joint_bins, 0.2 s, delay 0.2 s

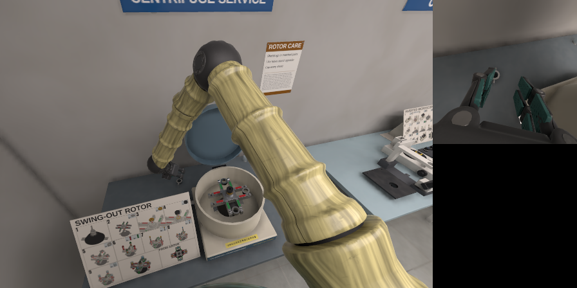R joints 116 -6 26 96 -98 -44 -46, 814 -10 145, 47 -29 -84, -53 -85 0, 49. Torso joints 773. Base. Camera 133 -25 854, 75 -23 -62, -29 -96 0

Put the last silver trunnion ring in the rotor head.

118 127 124 117 124 132 125 112 129 128 128 128
